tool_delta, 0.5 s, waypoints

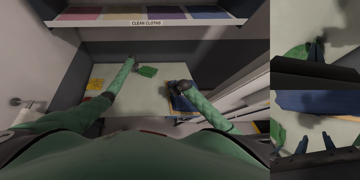R 313 720 420, -12 95 30, 29 32 -90, 46. L 14 819 789, 20 97 13, -31 -7 95, 3. Base. Head 0 58. Camera 1663, 0 85 52, 100 0 0

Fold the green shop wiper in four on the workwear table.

R476447533494495506500 L552438486499501509497 B500500500 E500499
